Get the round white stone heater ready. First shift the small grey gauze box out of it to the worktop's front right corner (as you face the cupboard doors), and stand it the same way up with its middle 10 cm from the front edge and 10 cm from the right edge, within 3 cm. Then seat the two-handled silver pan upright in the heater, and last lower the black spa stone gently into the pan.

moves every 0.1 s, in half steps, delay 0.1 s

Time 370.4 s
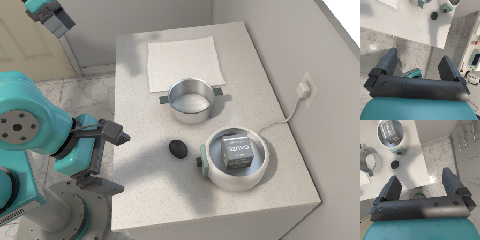C554 R471617309556583500501500400094 L415619419555579472516458411094

hold
R509506506
R525518517501498496500
R544534528500498494500
R560546538500498492500
R570554547500496492500
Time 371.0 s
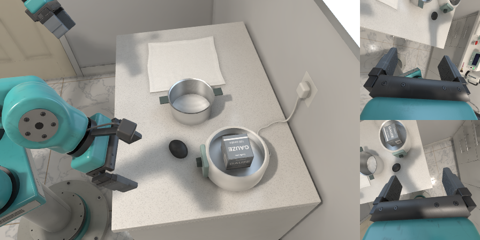C554 R479623315559581501502500400094 L415619419555579473516458411094

R574556550501496490500
R577558553501496490500
R579560554501496490500
R579560552501496488500
R578558551501496488500
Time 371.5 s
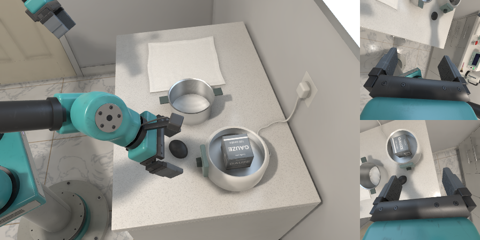C554 R500639329566575504505500400094 L415619419555579473516458411094

R578558551501494490500
R578558551501494490500
R578558551501496488500
R578558551501496488500
R572554548501496490500
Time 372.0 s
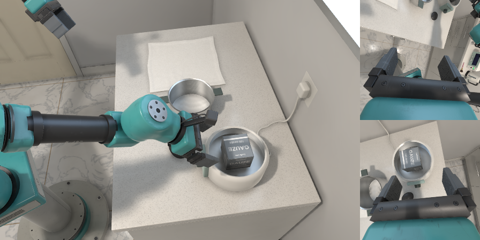C554 R520655343572569507510500400094 L415619419555579473516458411094

R567548544503496490500
R553536535502498492500
R539526525500498494500
R521512514
hold
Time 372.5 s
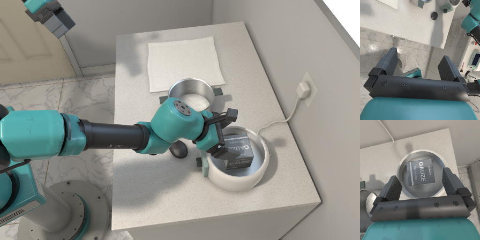C554 R533665351576565509512500401094 L415619419555579472516458411094

hold
hold
R502502501
R508518502
R515534504
R523548506
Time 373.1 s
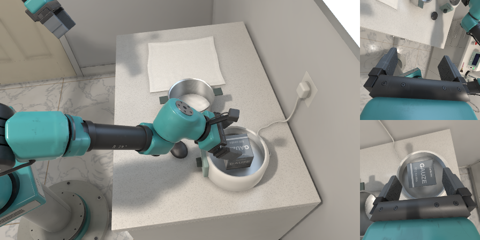C554 R534667351576565509512500401094 L415619419555579472516457411094

R525552507
R524550504
R520542501
R516532502
R512522503
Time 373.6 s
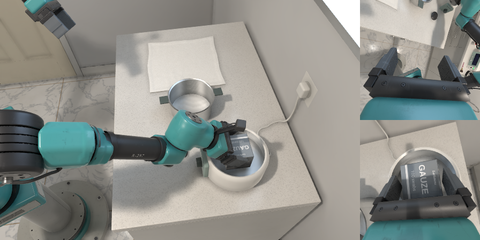C554 R540680352576565509512500401094 L415619419555579472516458411094

R506512502
hold
hold
hold
R500500500500500500497
hold
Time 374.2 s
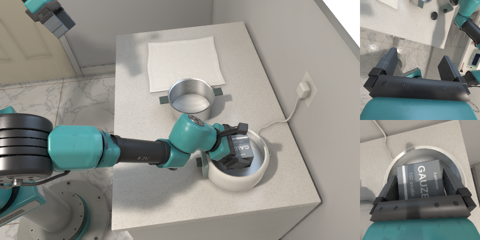C554 R541682353576565509512500401094 L415619419555579472516457411094

R500500500500500500497
hold
R500500500500500500497
hold
R500500500500500500497
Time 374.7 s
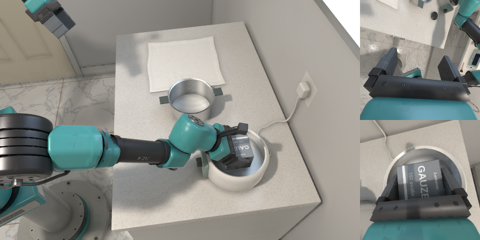C554 R541682353576565509512500401085 L415619419555579472516457411094

hold
R500500500500500500497
hold
R500500500500500500497
hold
R500500500500500500497
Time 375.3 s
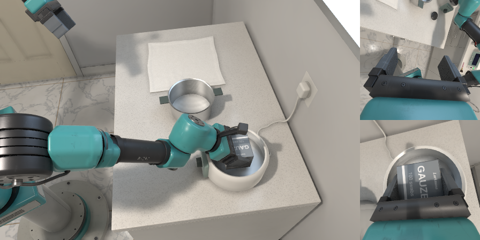C554 R541682353576565509512500401079 L415619419555579472516457411094

hold
R500490500500500500497
R500470500
R500448500
R500434500
R481436493500506500500
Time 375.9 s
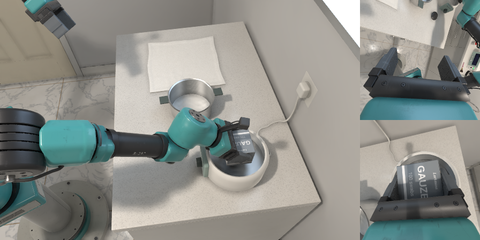C554 R541672353576565509512500401079 L415619419555579472516458411094

R451444483500518500500
R425462472500528500500
R412486467500534500500
R406500465500536500500
R404502465500538500500
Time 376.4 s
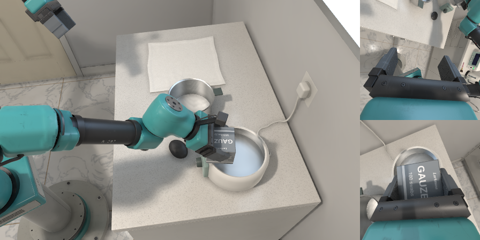C554 R522664345576564490487500401079 L415619419555579472516457411094

R404506465500538500500
R402512464500538500500
R402522464500538500500
R402532464500538500500
R404542465500536500500
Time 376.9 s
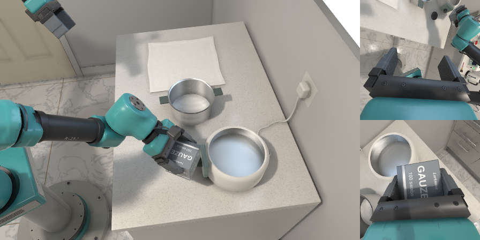C554 R496668336568564465454500411079 L415619419555579472516457411094

R405552467500536500500
R413556469500534500500
R420554473499530502500
R437542479499524502500
R456532486502518501500
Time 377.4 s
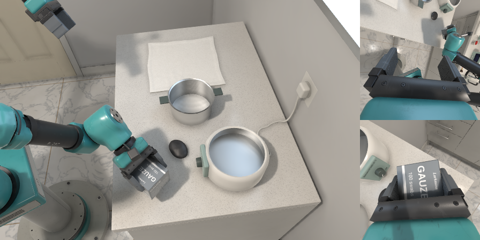C554 R474681328556564447432500427079 L415619419555579472516457411094

R475520491502510501500
R489508495
R496502499
hold
hold
R502516499
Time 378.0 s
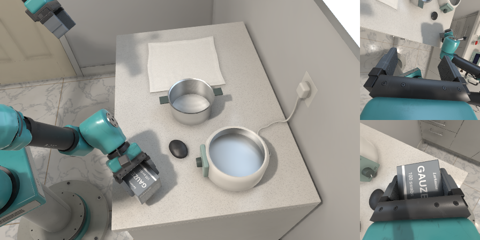C554 R470683327553565445428500430079 L415619419555579472516457411094

R503532497
R501534496
R499528498
R500522500
R500516500
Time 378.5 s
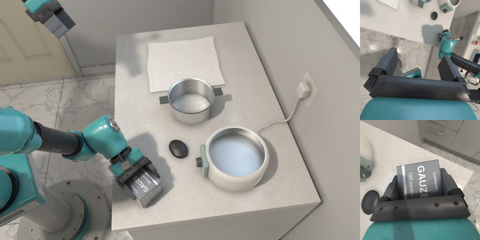C554 R470690326553565445428500430079 L415619419555579472516457411094

R500508500
R500504500
hold
hold
R500504500500500500515
hold
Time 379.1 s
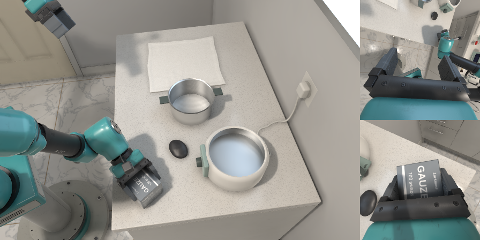C554 R470691326553564445428500430079 L415619419555579472516457411094

hold
hold
R497488503
R492468508
R486450513
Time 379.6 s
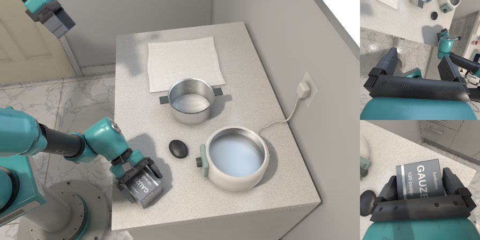C554 R470690327553564445428500430094 L415619419555579472516457411094

R483438518
R483436533500494500464
R491440558501486498500
R500456579499476498500
R511478594499468498500
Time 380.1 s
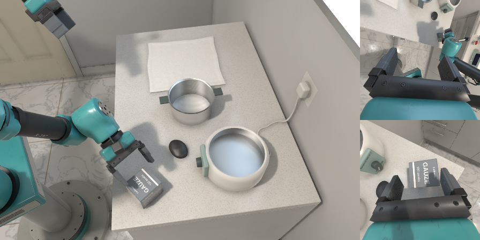C554 R467674337558564449434500425076 L415619419555579472516458411094

R516494597499464496500
R518500596499462496500
R518498596499460496500
R518500598499460498500
R516498595499462498500
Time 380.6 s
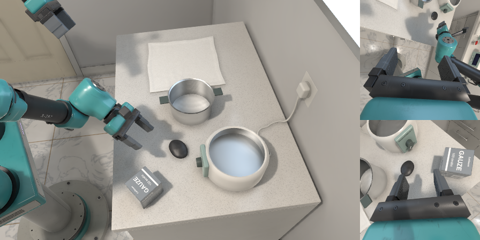C554 R471672363574561471463501407058 L415619419555579473516458411094

R516500597499462496500
R516498597501462496500
R515500599501460496500
R515498593499462496500
R515500587499466498500
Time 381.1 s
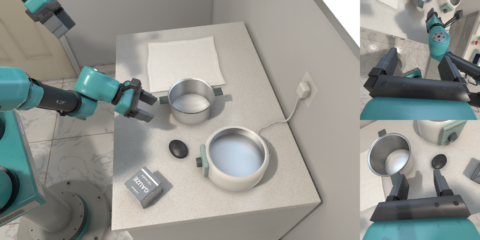C554 R475672389581559498497501400058 L415619419555579473516458411094

R512500571501472498500
R507500551501480498500
R505500530501488498500
hold
hold
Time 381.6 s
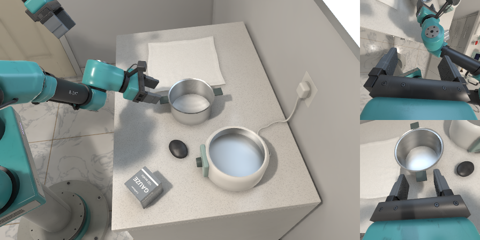C554 R477672404581557513516500401058 L415619419555579472516458411094

hold
R508520502
R514540502
R518550503
R518546503
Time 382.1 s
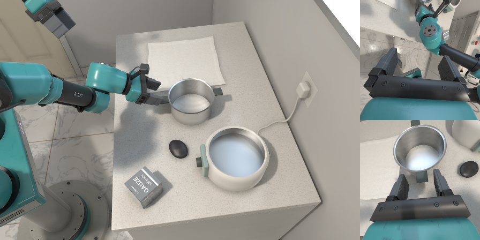C554 R479677404581557513516500401058 L415619419555579472516458411094

R516540502
R510528501
R506514502
R502504501
hold
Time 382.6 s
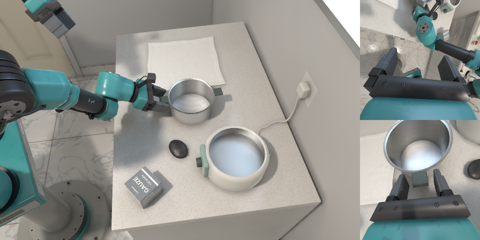C554 R482685404581557513516500401058 L415619419555579472516458411094

hold
R500500500500500500460
R500500500500500500460
R500500500500500500460
R500500500500500500460
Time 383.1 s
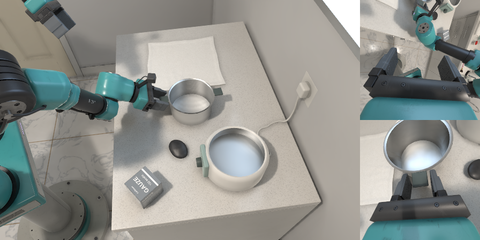C554 R482685404581557513516500401034 L415619419555579472516457411094

R500500500500500500465
hold
R500496500
R500480500
R500462500
R500456500
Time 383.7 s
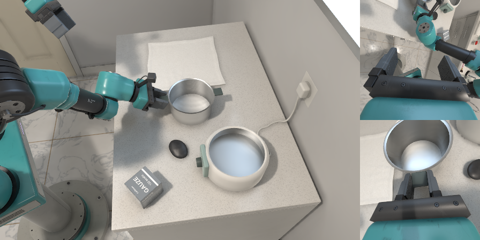C554 R482682404580558513516500401031 L415619419555579472516457411094

R500462500
R500478500
R499492502
hold
hold
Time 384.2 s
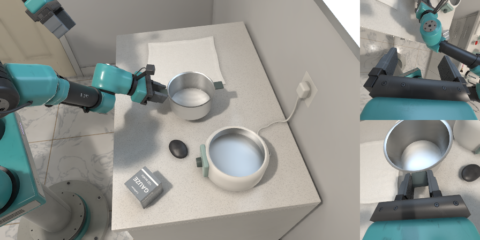C554 R482676404581558513516500401031 L415619419555579472516457411094

R501480498
R501458496
R507436487
R517428475501504498500
R531434452501510496500
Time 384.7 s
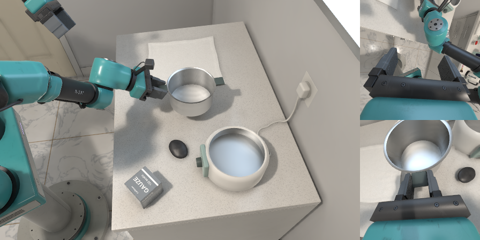C554 R483667403581558513516500401031 L415619419555579472516457411094

R546456434501512498500
R555480417501514498500
R558494414499516498500
R560500412499516498500
R558500414501514498500
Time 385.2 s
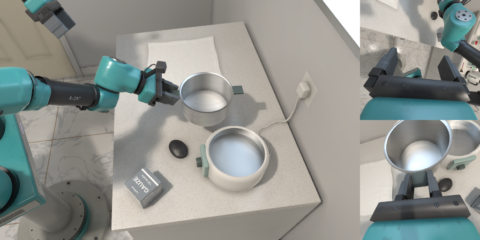C554 R497659383582557503504500400031 L415619419555579472516457411094

R558500414501516498500
R555500415501516498500
R551500424501514498500
R542500434501512498500
R531500452498508499500
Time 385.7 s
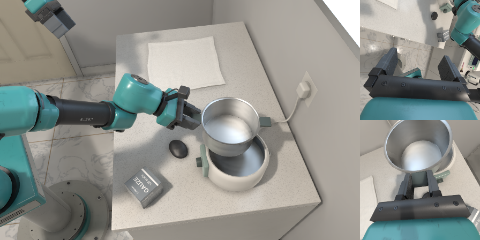C554 R511659361582557492490501401031 L415619419555579472516457411094

R521500468498506499500
R510498486
R503498497
R500498500
hold
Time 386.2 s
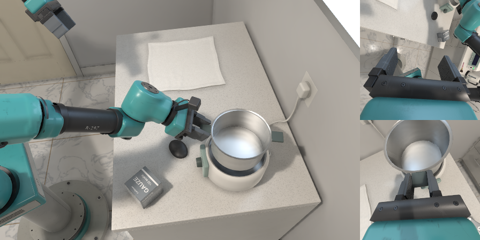C554 R515660355581558489486500401031 L415619419555579472516457411094

R500502500
R502518501
R504536501
R502548501
R500552500
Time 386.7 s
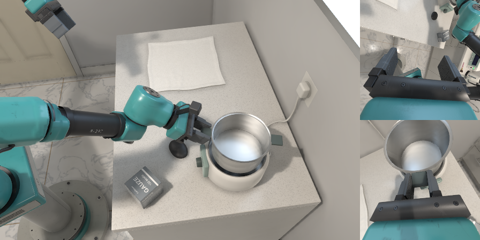C554 R516666355581557489486500401031 L415619419555579472516457411094

R500546500
R502536501
R499524502
R500518500
R500508500
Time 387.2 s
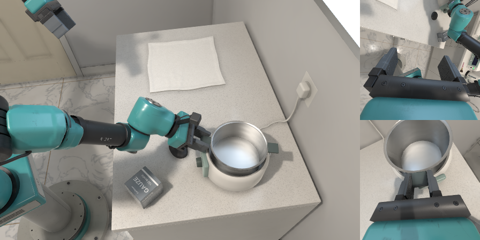C554 R516675355582557489486500401031 L415619419555579472516457411094

hold
hold
R500506500499500502522
hold
hold
hold
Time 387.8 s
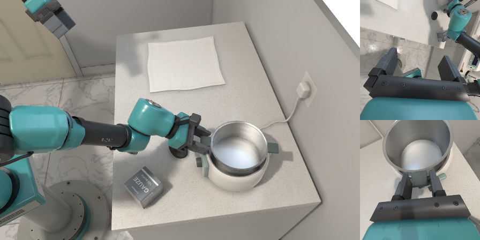C554 R516676355581557489486500401050 L415619419555579472516457411094

hold
hold
R496490501
R489474501
R481458501502500501527
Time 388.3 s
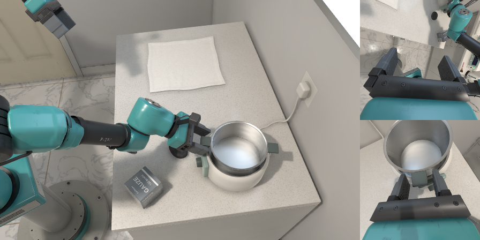C554 R515673355581557489486500401053 L415619419555579472516457411094

R474450506501502502500
R466464510502508507500
R461504517505516514500
R455536521507522520500
R457548524507524522500
